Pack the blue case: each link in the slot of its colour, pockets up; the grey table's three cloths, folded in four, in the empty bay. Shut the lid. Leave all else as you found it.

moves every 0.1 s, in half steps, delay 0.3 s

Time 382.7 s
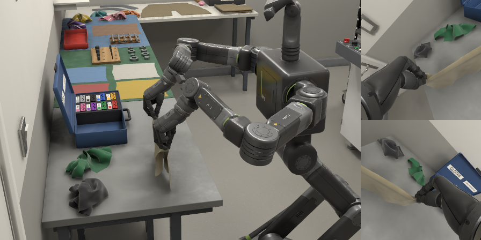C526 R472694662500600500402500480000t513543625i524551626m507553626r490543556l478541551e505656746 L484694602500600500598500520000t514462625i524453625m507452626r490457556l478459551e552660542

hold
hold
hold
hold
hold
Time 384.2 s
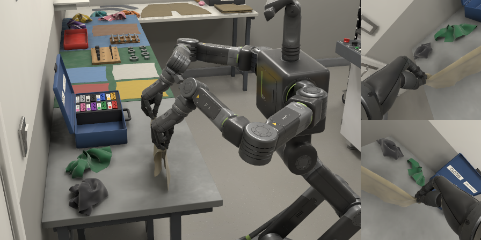C526 R470694662500600500402500480000t513543625i524551626m507553626r490543556l478541551e505656745 L481694602500600500598500520000t514462625i524453625m507452626r490457556l478459551e551660543

R454496492 L454496492
R456496490 L456496492e483494517
R464498492 L468498495
R476500497 L480500495
R490502500 L492502498
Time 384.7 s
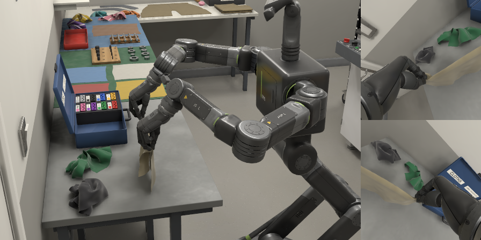C526 R458693659500600500402500480000t513543625i524551626m507553626r490543556l478541551e503655741 L470693600500600500598500520000t514462625i524453625m507452626r490457556l478459551e547660546

hold
hold
hold
R508506502 L510506500
R516512505 L516512503
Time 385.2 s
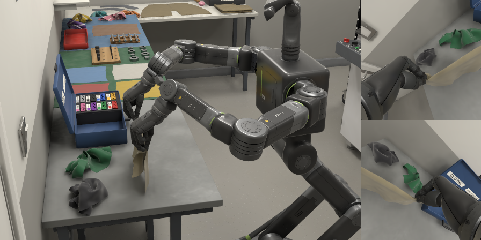C526 R454693658500600500402500480000t513543625i524551626m507553626r490543556l478541551e502655738 L466693599500600500598500520000t514462625i524453625m507452626r490457556l478459551e545659548

R524520507 L526520505
R530524507 L530524505
R534528508 L534526506
R536526508 L536526506
R536526508 L536526508
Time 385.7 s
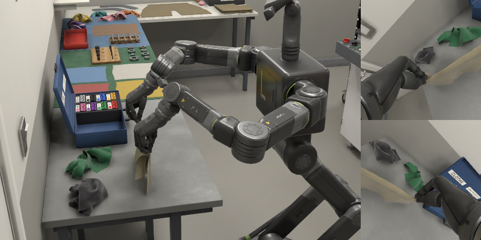C526 R457697658500600500402500480000t513543625i524551626m507553626r490543556l478541551e503657739 L469697600500600500598500520000t514462625i524453625m507452626r490457556l478459551e546661547

R536524508 L536524508
R536524508 L536524506
R536526508e505506514 L536526506
R534526508 L536526506e512506491
R534526508 L536528506
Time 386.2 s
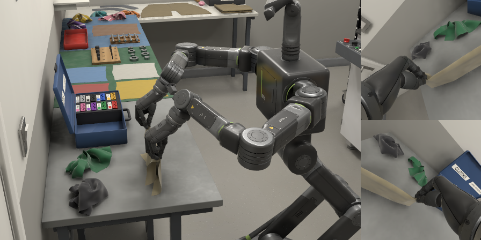C526 R465704660500600500402500480000t513543625i524551626m507553626r490543556l478541551e504661743 L478704601499600500598501520000t514462625i524453625m507452626r490457556l478459551e550665544

R534526508 L532526505
R534528508 L534528506
R532528507 L534526506
R534528508 L534528508
R534528508 L534528508
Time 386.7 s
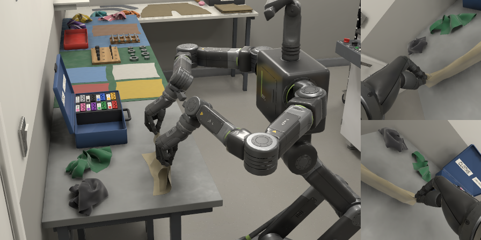C526 R474711662500600500402500480000t513543625i524551626m507553626r490543556l478541551e505663746 L486711603499600500598501520000t514462625i524453625m507452626r490457556l478459551e554667541

R534528508 L534528506
R534528508 L534528506
R534528508 L534528506
R532528507 L534528506
R532528507 L532528505
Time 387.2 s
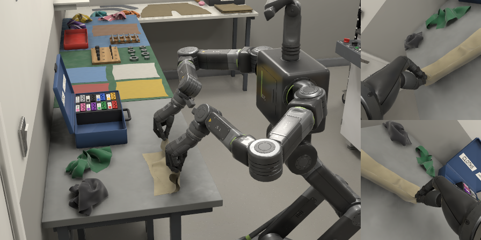C526 R482718664500600500402500480000t513543625i524551626m507553626r490543556l478541551e507668748 L494719605499600500598501520000t514462625i524453625m507452626r490457556l478459551e557671540

R532528507 L532528505
R534528508e502512502 L534528506e510510496
R534528506 L534528506
R534528506 L532528505
R528524505 L528524505
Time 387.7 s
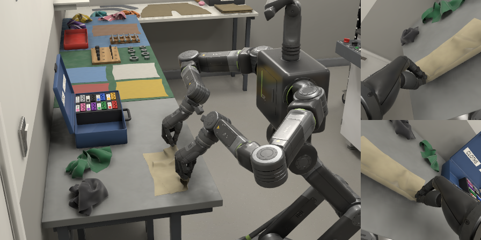C526 R490726665500600500402500480000t513543625i524551626m507553626r490543556l478541551e508673750 L502726606500600500598500520000t514462625i524453625m507452626r490457556l478459551e559676539

R522518505 L522518505
R514510505 L514510503
hold
hold
hold
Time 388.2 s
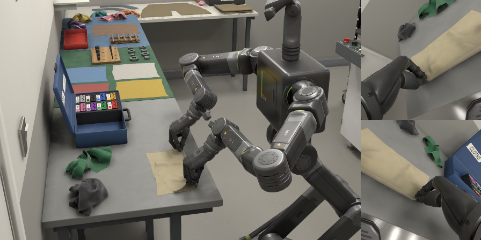C526 R496732666500600499402500480000t513543625i524551626m507554626r490543556l478541551e509677750 L508733608500600500598500520000t514462625i524453625m507452626r490457556l478459551e561679538

L502498500
Rt506538481i494482492m498482490 Lt506462481i494515493m497517490
Rt504522490i498495497m499492494r500499502l500499501 Lt504476490i498502499m499506495r500501502l500501501
Rt502497498i500509500m500507498r500499504l501498505 Lt502500498i500488501m500488500r500502507l501502506
Rt502484499i499519500m500516499r500498509l501498508 Lt501513499i501480501m499482500r500502508l501502505
Rt502478499i500519500m500516500 Lt500518499i499480499m499481499
Rt500481500i499515499r500499505 Lm500486500r500501503l500500502
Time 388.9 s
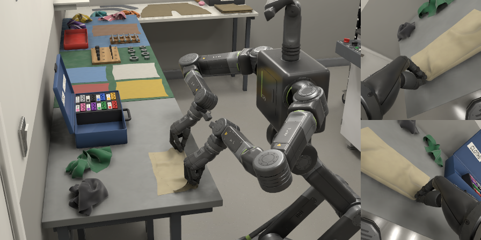C526 R497733666500600500402500480000t513543625i525550625m506554626r490543556l478541551e509677750 L509733608500600500598500520000t514462625i524452625m507451626r490457557l478459551e562680538

Rt500492500i500505499m500504500l500500502 Lt500507500i499494500m500494500r500500502
Rr500500501 Lt500501500i500499500r500500502l500500502
Ri500499500m500499500 Li500501500m500501500
Ll500500502
hold
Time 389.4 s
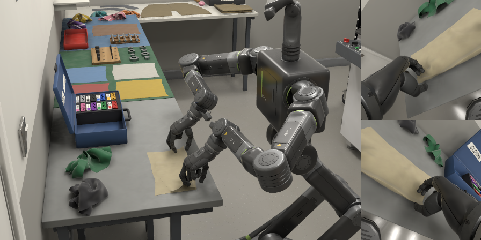C526 R497733667500600500402500480033t515523624i524571625m507571625r490541565l479539559e509677750 L509733608500600500598500520033t515477624i523429625m506429625r490460565l478461557e562680538

hold
R502490500 L502488500
R500478500 L500478500
R496462502 L496462496
R490452504 L492452492
R482448503 L486448489
R476448503e496464506 L481448485e498466494
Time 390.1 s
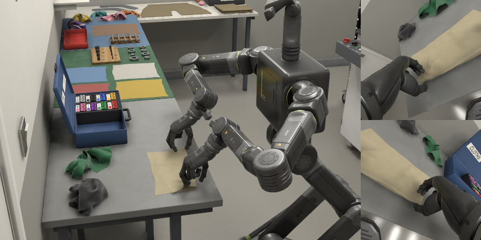C526 R497731667500600500402500480032t515523624i524570625m506570625r490541566l479539560e509676750 L509731608500600500598500520032t515477624i524430625m506430625r490459566l478461559e562679538

R470450505 L475450483
R466452506 L471452481
R466454506 L469454481
R468456507 L471456483
R476464505 L479464487
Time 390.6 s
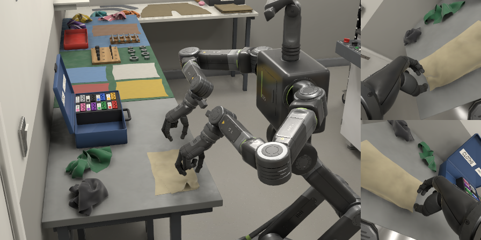C526 R491719667500600500402500480032t515523624i524570625m506570625r490541566l479539560e508669751 L504719604500600500598500520032t515477624i524430625m506430625r490459566l478461559e562672537

R484474503 L486474489
R492486502 L494486494
hold
hold
hold
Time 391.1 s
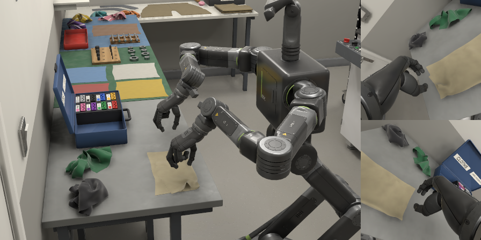C526 R484710668500600500402500480032t515523624i524570625m506570625r490541566l479539560e508664753 L498710600500600500598500520032t515477624i524430625m506430625r490459566l478461559e562667536

R498512498500500496500 L500512502500500496500
R492528494502500492500 L500530502500500490500
R486544489503500488500 L498546502503500486500
R485550485503500486500e491516480 L496554502503500484500
R483554487503500484500e491516478 L496558504503500484500e490516510
R485554487503500486500 L496558504503500484500
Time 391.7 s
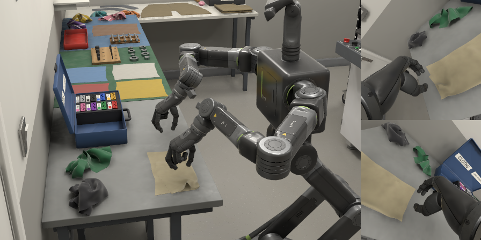C526 R483712668503600500402503480032t515523624i524570625m506570625r490541566l479539560e508665752 L497712600503600500598497520032t515477624i524430625m506430625r490459566l478461559e561668536

R488556491502500490500 L498556502503500488500
R494554494500500492500 L500554502
R498544498 L500542500
R500534500 L502528500500500500500
R502518500 L502512500
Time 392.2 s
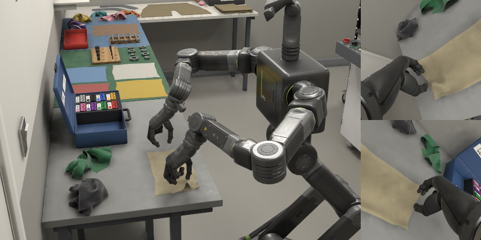C526 R479726664515599503403515481032t515523624i524570625m506570625r490541566l479539560e506670747 L496727600517599503597483520032t515477624i524430625m506430625r490459566l478461559e559673539

R502506500
Lt500498500i500501500m500501500
Lt500493499i500503499m500503499r500500497l501500498
Lt500492499i500504500m500504499
L500498502t500495499r500500497l501499497
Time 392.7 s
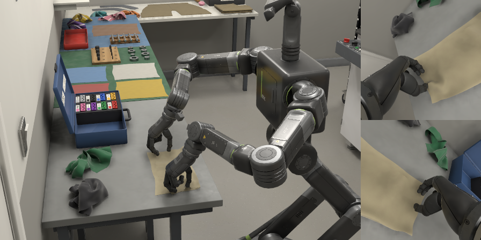C526 R478733664517599503403517481031t515523624i524570625m506570625r490541566l479539560e506674746 L496734600517598503597483519031t515477624i523430625m506430625r490459566l478461559e559676539

R500498502 L496498502t500499500i500501500r500500497
R498498500 L490498500r500500497l500500498
R496498500 L486498499t500502501m500500501l500500498
R494498500 L482496499t500502501r500499499l500500499
R494498500i500501500 L480496499t500502501r500499501l500500501
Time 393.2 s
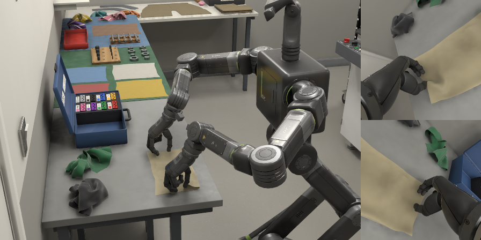C526 R478733664517599503403517481031t515523624i524569625m506570625r490541566l479539560e506674746 L496734600517598503596483520021t515470623i523434625m506434624r490459562l479460556e559676539

R494498500i500501501 L480498499r500500502
R492498500 L480498499t500504500i500496501m500496500l500500502
R492498500 L482498499t500504500r500500502l500500502
R494500500i500502500 L480498499r500500502
R496500500 L482498499r500500502l500500502
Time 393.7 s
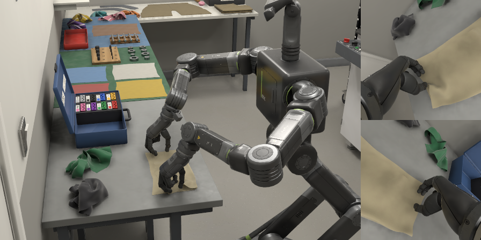C526 R476733663517599503403517481031t515523624i524569625m506570625r490541566l479539560e506674745 L491734600517598503596482520024t515472624i523434625m506434625r490459562l478460556e557676541

R498500500i501502500 L484498499r500500502e490492506
R498498500i501502500 L490498500
Ll501501501
Ri500502500
Li501499500
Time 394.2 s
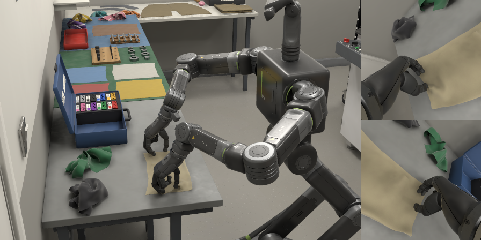C526 R475733663517599503403517481031t515523624i524569625m506570625r490541566l479539560e506674745 L486734599517598503597483520031t515476624i523431625m506430625r490459565l478460559e554676543

hold
Li501499500
R502494500 L500496500i500499500
R502486500 L500490500
R500474500e496480498 L502484502
R500464502i500499500 L504482502
R502462502500498502500 L506484502500500502500i500501500
R504468502500494502500 L508486502500500504500
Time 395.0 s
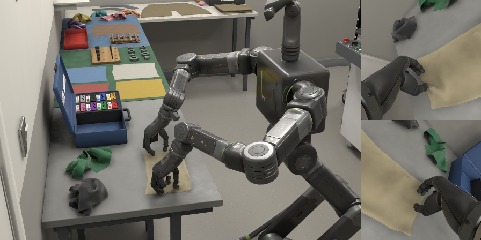C526 R475732663517599503403517481032t515523624i524571625m506570625r490541566l479539560e506674744 L485733599517598503596483520031t515476624i524430625m506430625r490459566l479461560e554675543

R502472500500492504500 L512488503498500506500
R500476500498490506500 L518492505498500508500
R500478502498488506500 L520496505498500508500
R500478502498486506500 L520498507500500508500
R500478502498488506500 L518496507500500510500
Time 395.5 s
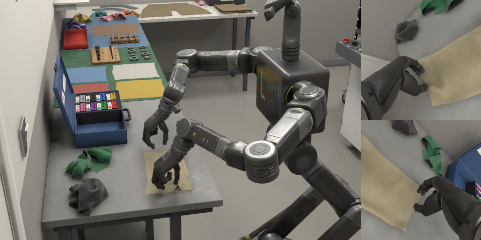C526 R474725663515599504404516478032t515523624i524570625m506570625r490541566l479539560e506669745 L487730600515599503597485519031t515476624i524430625m506430625r490459566l479461560e554674542

R500478502498488506500 L520498505500500510500
R502478502498488506500 L520498505498500508500
R502478502498488506500 L520498505498500508500
R500478502498486506500 L518498507498500508500
R500478502498486506500 L516502505498500506500
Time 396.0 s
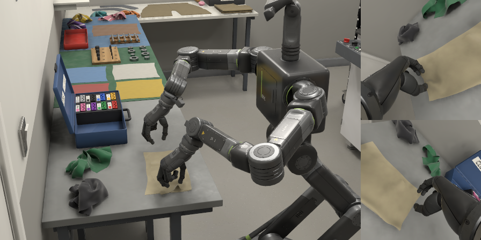C526 R474720663510599503406510467032t515523624i524570625m506570625r490541566l479539560e507667749 L491729601507600502598493520031t515476624i524430625m506430625r490459566l479461560e558675540

R502478502498488506500 L510508502500500504500
R502480502498488506500 L508516502500500504500
R500480502498488506500 L504518500
R500478502496488506500 L504516500
R502482502498490504500 L500512500
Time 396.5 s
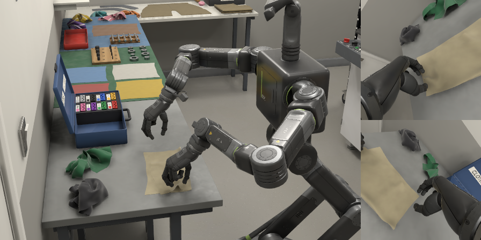C526 R473714664504600502410504456032t515523624i524570625m506570625r490541566l479539560e508666752 L494730602501600500598499520031t515476624i524430625m506430625r490459566l479461560e560677539

R502488502498494504500 L502510502
R502494500500496502500
L502500500
R502498500500500500500
hold
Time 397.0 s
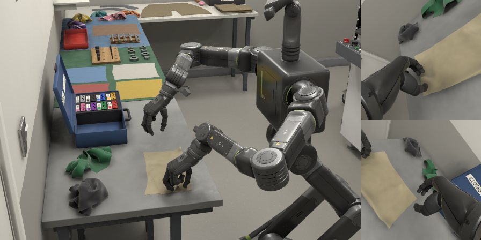C526 R473710664500600500414500448032t515523624i524570625m506570625r490541566l479539560e509665755 L494734602500600500598500520031t515476624i524430625m506430625r490459566l479461560e560679539

hold
L498498500t500505500i500496500m500496500
L496498500t500512500i500490500m500490500
L496498500t500519500i500485500m500485500
L496498500t500519499
L494498500t500509500m500493500
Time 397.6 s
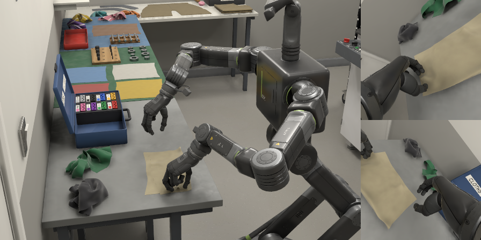C526 R473710664499600500415499448032t515523624i524570625m506570625r490541566l479539560e509665755 L494735602500600500598500520035t515478624i524429625m506428625r490459566l479461560e560679539

L494498500t501500500m500496500
L494498500t500496500m500499500
L496498500t500496500i499502500m500502500
L496498500t500492500i499505500m500506500r500500498l500499498
L496498500i499506500r500500497l501500497
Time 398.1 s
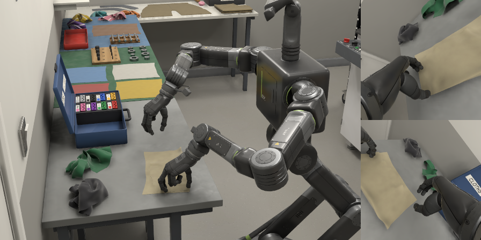C526 R473710664499600500415499448032t515523624i524570625m506570625r490541566l479539560e509665755 L492735602500600500598500520065t515495624i524415625m506414625r490459566l479461560e560679540

L496498500m500504500
L498498500i500503500m500503500r500500497l500500498
Li500503500m500503500l500499498
hold
Lm500502500l500499500
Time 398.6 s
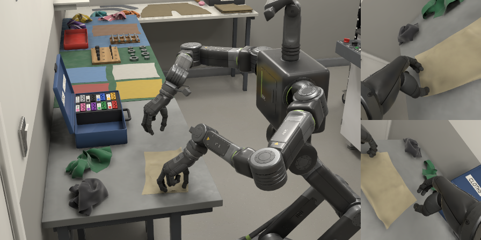C526 R473710664499600500415499448032t515523624i524570625m506570625r490541566l479539560e509665755 L491735601500600500598500520051t515487624i523421625m506420625r490459563l479461557e559679540

Li501501500r500500501l500500501
Lm500501500r500500502l500501502
L502498500500500502500i500501500m500501500
L502500500500500504500r500500502
L502500500500500506500i500501500l500500501
Lt500499500
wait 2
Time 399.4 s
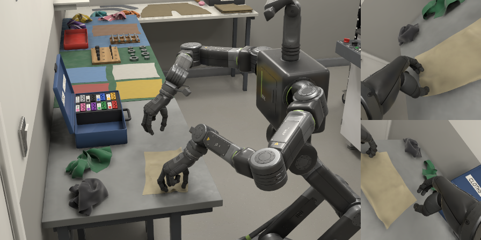C526 R473710664499600500415499448032t515523624i524570625m506570625r490541566l479539560e509665755 L491735601499600500598501520047t515486624i523424625m506424625r490459563l479461557e559679540

L500500500t500501500i500499500m500499500r500500501l500500501
L498500500t500506501i500492501m500492501
L496500498t500512500i500484500m500484500r500500502
L496500498t500514500i500483500m500483500l501500501
Lt500513499e496494502
L498500500t500509499
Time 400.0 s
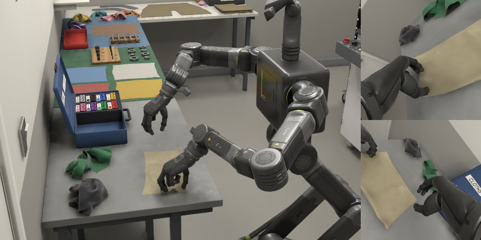C526 R473710664499600500415499448032t515523624i524570625m506570625r490541566l479539560e509665755 L490734601497600500598503520050t515488624i524423626m506422625r490459565l478461559e559680540

L498500500t500506499
L496500500
hold
L498498500
L498498500t501499501
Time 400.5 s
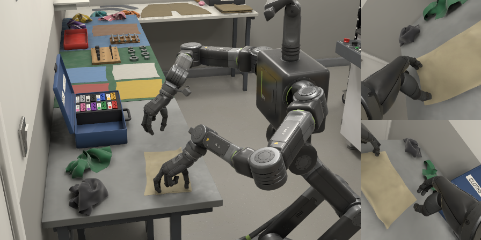C526 R473710664499600500415500448032t515523624i524570625m506570625r490541566l479539560e509665755 L489735601497600500598503520083t515503624i524406626m506405625r490459566l479461559e559679540

L498498500t501498501
L498498500t501497501
Li500499500m500501500
Lt500492501i500501500m500503500r500500499l500500499
L500500500t500488501i499504500m500505500r500500497l500500497
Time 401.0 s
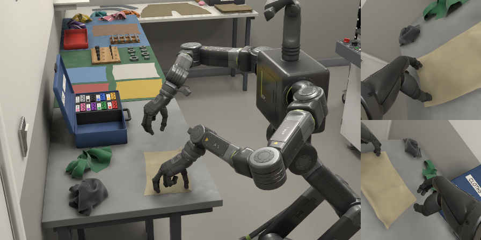C526 R473710664499600500415499448032t515523624i524570625m506570625r490541566l479539560e509665755 L488735601497600500598503520085t515506624i524406626m506405625r490459566l479461559e559679540

Lt500487501i499505500m500505500
Lt500491501m500504500r500500497
Lt500505500i500496500m500495500r499500502l500500502
Lt501508499l500500502
Lt501509499m500495500r500500502
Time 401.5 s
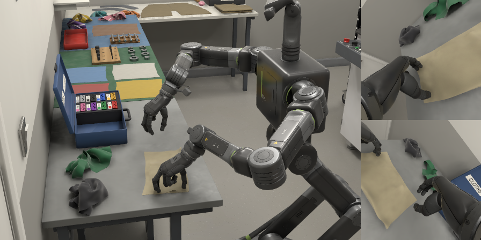C526 R473710664499600500415499448032t515523624i524570625m506570625r490541566l479539560e509665755 L488734601497600500598503520073t515497625i523409626m506410625r491459564l479461557e558679540

R506506502502496498500 Lt501506499r500500501l500500501
R512514507502490496500
R516522511504486494500e506500508
R517528513506482494500
R517530513506480492500
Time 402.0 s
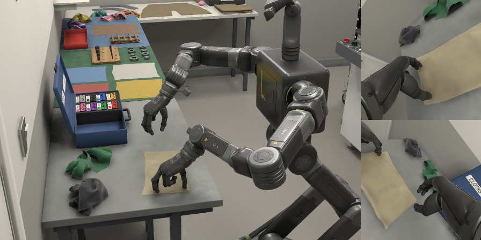C526 R473711664500600500415500447032t515523624i524570625m506570625r490541566l479539560e509665755 L488735601497600500598503520083t515503624i523405626m506405625r490460565l479461559e558679540

R520532511506480492500 Lt500499500
R520530511506480492500
R520532511506480492500
R521534513506480492500 Lt500498500
R520534511504482492500
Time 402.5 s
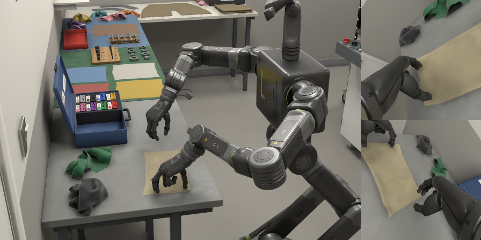C526 R477718667505600506424508435032t515523624i524570625m506570625r490541566l479539560e511666757 L488735601497600500598503520084t515504624i523405626m506405625r490460566l478461559e558679540

R516536509504486494500 Lt500497500
R510542506504490496500
R508538502
R504526500 Lt500497501
R502514500
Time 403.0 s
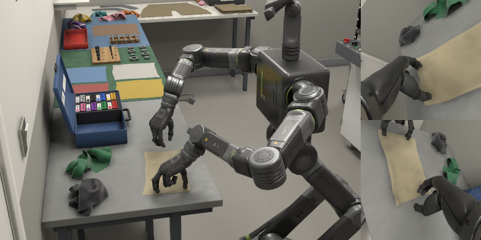C526 R482727670510599512437516424032t515523624i524570625m506570625r490541566l479539560e512669759 L488735601497600500598503520083t515503624i523405626m506405625r490460566l478461559e558679540

hold
hold
R508500500500504500500 L494500498498506502500t500497500
R514500499500508500500e500496502 L486498495498512502500
R520500497500512500500 L480500495500516500500
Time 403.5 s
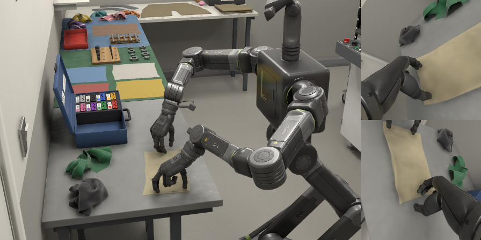C526 R483733670510599513439517423031t515523624i524569625m506570625r490541566l479539560e512672758 L488735601497600500598503520082t515502624i523405626m506405625r490460566l478461559e558679540

R522500497500514500500 L476500495500518500500
R526500497500516500500 L474498497500520502500
R528500497500516498500 L474498499500522502500
R530500495502518498500i500501501 L472498499500524502500
R530500491502518500500 L470498499500526502500t500499501
